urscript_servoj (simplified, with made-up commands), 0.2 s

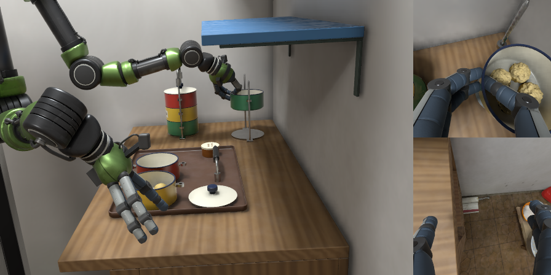R joints 61 -2 109 44 -107 38, 390 -537 120, 53 -30 -79, -22 -95 21, 126, tips 0 -75 146, 12 74 147, -12 74 147. L joints -8 16 87 -13 -47 146, 707 231 152, 39 52 -76, 84 -53 7, 0, tips 0 6 144, 12 -6 146, -12 -7 146. Torso joints 683. Base. Camera 393 -1177 467, 14 94 -31, 98 -17 -5
right: servoj([1.0707, -0.0406, 1.9076, 0.7717, -1.8621, 0.6717])
right: rq_move(0)
right: set_thumb([0.000, -0.075, 0.146])
right: set_index([0.012, 0.074, 0.147])
right: set_middle([-0.012, 0.074, 0.147])
left: servoj([-0.1396, 0.2828, 1.5225, -0.2341, -0.8257, 2.5410])
left: rq_move(255)
left: set_thumb([0.000, 0.006, 0.144])
left: set_index([0.012, -0.006, 0.146])
left: set_middle([-0.012, -0.007, 0.146])
set_torso([0.683])
set_base([0.000, 0.000, 0.0000])

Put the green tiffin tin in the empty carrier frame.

left: servoj([-0.1470, 0.2691, 1.3735, -0.3074, -0.6614, 2.6164])
left: rq_move(254)
left: set_thumb([0.000, -0.027, 0.120])
left: set_index([0.012, 0.022, 0.129])
left: set_middle([-0.012, 0.024, 0.125])
set_base([0.000, 0.000, 0.0001])
